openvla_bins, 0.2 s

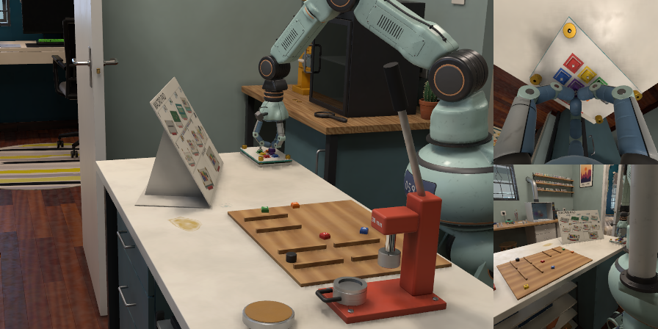R 79 -53 2285, -2 97 26, -50 -24 84, 6, tips 0 -11 132, 10 6 132, -10 6 132. Base. Camera 590, 2 -96 -26

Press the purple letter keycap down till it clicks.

128 128 128 128 128 128 0 128 128 128 127 127 127 129 127 127 128 128 128
